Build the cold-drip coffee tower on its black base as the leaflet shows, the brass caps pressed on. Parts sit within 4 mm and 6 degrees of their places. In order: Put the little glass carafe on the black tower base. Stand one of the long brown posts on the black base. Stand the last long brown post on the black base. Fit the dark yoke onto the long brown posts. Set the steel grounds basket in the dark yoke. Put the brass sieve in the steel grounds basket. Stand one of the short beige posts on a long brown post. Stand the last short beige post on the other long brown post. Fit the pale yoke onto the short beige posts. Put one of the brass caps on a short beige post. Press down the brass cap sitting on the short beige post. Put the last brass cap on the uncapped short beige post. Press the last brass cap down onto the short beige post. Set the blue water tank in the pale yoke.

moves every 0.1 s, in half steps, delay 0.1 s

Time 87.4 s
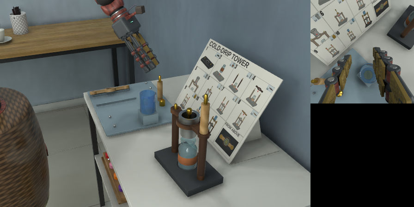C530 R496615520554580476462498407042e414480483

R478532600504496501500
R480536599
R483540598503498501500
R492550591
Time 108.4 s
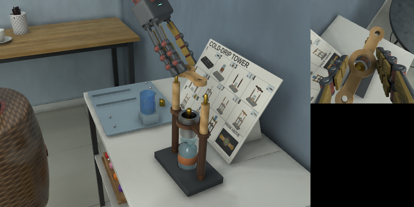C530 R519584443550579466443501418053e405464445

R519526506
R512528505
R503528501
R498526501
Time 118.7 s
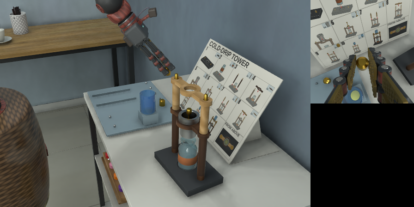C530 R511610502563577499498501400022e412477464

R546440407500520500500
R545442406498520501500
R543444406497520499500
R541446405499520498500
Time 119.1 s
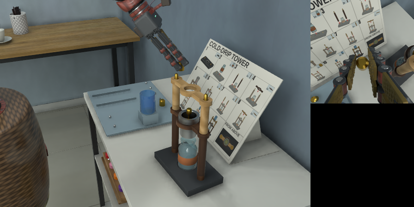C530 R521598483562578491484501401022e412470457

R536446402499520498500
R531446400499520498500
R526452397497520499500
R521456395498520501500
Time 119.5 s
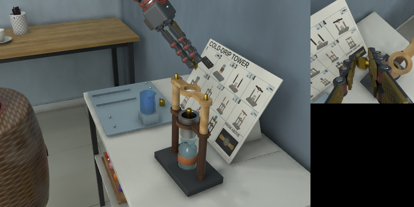C530 R528588463561577482471501404022e411466450

R513462391498520501500
R507468391499520498500
R503482394499520498500
R500500403499518498500
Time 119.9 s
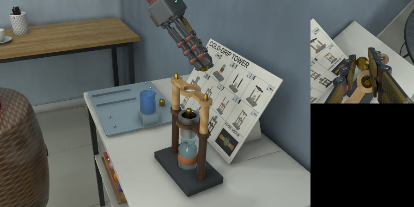C530 R531581440558577474458501409022e409464444

R501518432498512501500
R500530466498508501500
R499522490
hold
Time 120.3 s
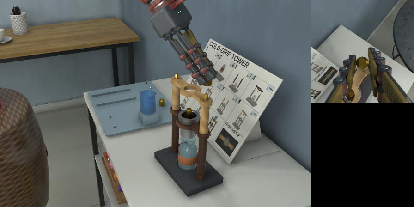C530 R532586428555577469451501413022e412465441

hold
hold
hold
hold
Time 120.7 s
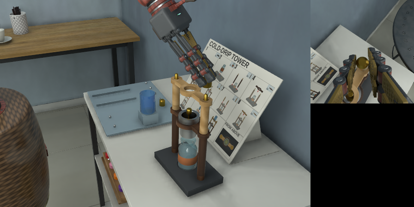C530 R532586428556577469450501413022e412466441

hold
R497496503
hold
hold
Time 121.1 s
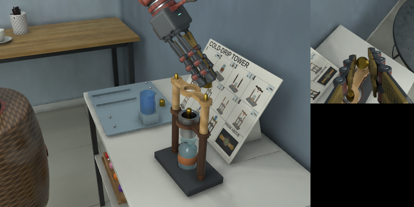C530 R532586428555577469450501413022e413466441

hold
R497508499499500498500
R496518499
R496522499
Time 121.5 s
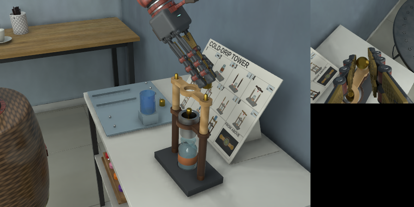C530 R532587428556577469450501413022e413466441

R497520499
R497520499
R496518501
R496516501
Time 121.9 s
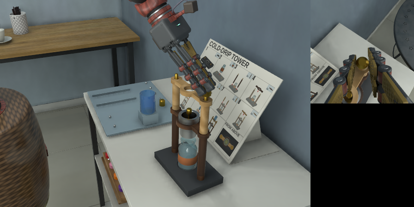C530 R532592428556577469450501413022e415468441

R496514501502498499511
R497506499
R497500499500500500500
hold
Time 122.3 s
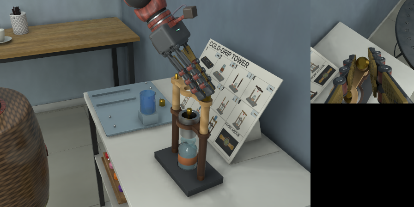C530 R532595428557577470451501413023e417469441

hold
hold
hold
hold
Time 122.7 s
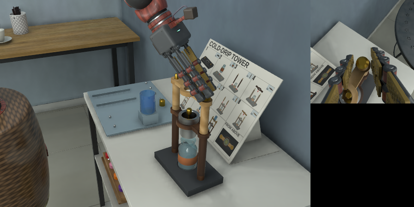C530 R532595428556577469451501413034e417470441

hold
R498482501
R502468499
R508462499
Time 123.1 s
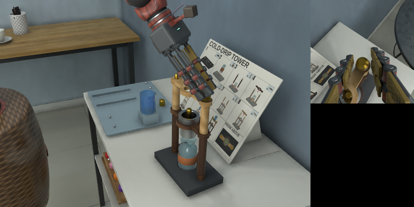C530 R532592428556577469451501413034e416468441

R512468498
R510478499
hold
hold
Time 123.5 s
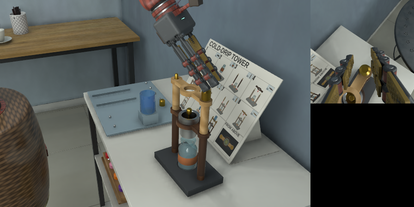C530 R534588428556577469451501413034e415467441

R496498501499500498466
hold
hold
hold
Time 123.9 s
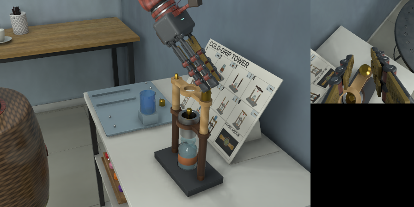C530 R534588428557576469451501413031e415467441

hold
hold
hold
hold
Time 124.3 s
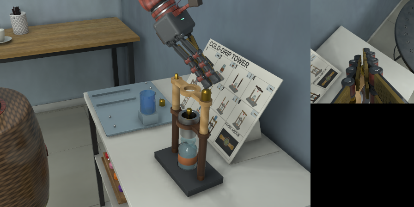C530 R534588428557576469451501413000e415467441

hold
R497502499
R497510499
R496518499
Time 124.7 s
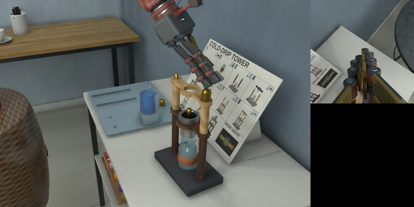C530 R534589428557576469451501413000e415467441

R496520499
R493532498501500502500
R495542497
R495550497
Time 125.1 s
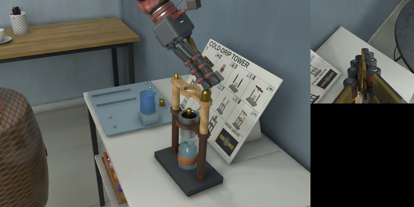C530 R534590427558575469451501413000e417468441

R494558496
R492558494
hold
hold
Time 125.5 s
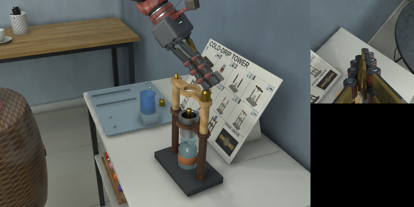C530 R534590427559575468451502413000e417469441

hold
R497540497
R497518497
R500484500
R497448505
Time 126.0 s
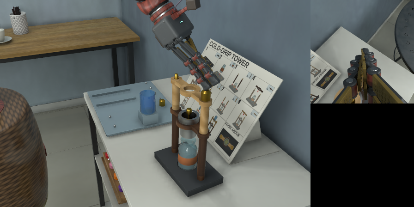C530 R534590427557576468451501413000e417469441

R492428526502496499500
R474438548502492499540
R466466576500488500540
R466490595500484500540
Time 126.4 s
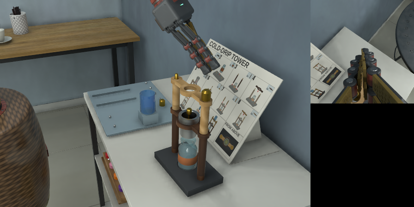C530 R533580433557577471453501412000e409464442

R469512605500482500540
R467522605500482500540
R463530600501482502540
R464532598503482501540
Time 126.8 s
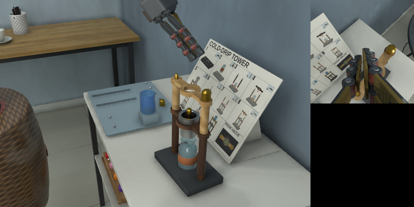C530 R526581454560576477464500407005e405463446

R466538595503482501500
R466544595500482500500
R467548593500482500500
R466550591503482501500
